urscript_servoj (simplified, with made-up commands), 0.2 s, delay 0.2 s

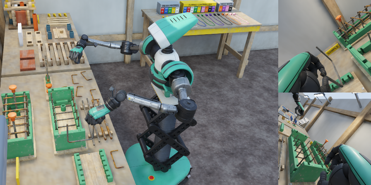R joints 49 54 -23 72 122 -72 -67, 578 -301 240, 25 51 -82, 37 73 57, 9, tips 18 30 106, 18 64 108, 6 43 74, -10 40 66, -21 39 60. L joints 83 83 -68 107 67 -57 33, 550 401 264, 19 2 -98, -98 -6 -19, 0, tips 18 -36 107, 19 -53 108, 6 -45 62, -10 -43 56, -20 -38 54. Torso joints 268. Base. Camera 696 1618 1284, -25 -80 -55, -97 25 7
right: servoj([0.8484, 0.9410, -0.3949, 1.2645, 2.1233, -1.2566, -1.1750])
right: rq_move(230)
right: set_thumb([0.018, 0.030, 0.106])
right: set_index([0.018, 0.064, 0.108])
right: set_middle([0.006, 0.043, 0.074])
right: set_ring([-0.010, 0.040, 0.066])
right: set_little([-0.021, 0.039, 0.060])
left: servoj([1.4445, 1.4515, -1.1895, 1.8683, 1.1674, -0.9985, 0.5678])
left: rq_move(255)
left: set_thumb([0.018, -0.036, 0.107])
left: set_index([0.019, -0.053, 0.108])
left: set_middle([0.006, -0.045, 0.062])
left: set_ring([-0.010, -0.043, 0.056])
left: set_little([-0.020, -0.038, 0.054])
set_torso([0.268])
set_base([0.000, 0.000, 0.0000])

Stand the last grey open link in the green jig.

right: servoj([0.8490, 0.9434, -0.3931, 1.2681, 2.1247, -1.2567, -1.1721])
right: rq_move(231)
right: set_index([0.018, 0.064, 0.107])
left: servoj([1.5617, 1.2003, -1.3000, 1.8763, 0.9970, -1.1351, 0.8146])
left: set_thumb([0.021, -0.057, 0.092])
left: set_index([0.024, -0.033, 0.092])
left: set_middle([0.006, -0.044, 0.063])
left: set_little([-0.019, -0.038, 0.054])
set_torso([0.266])
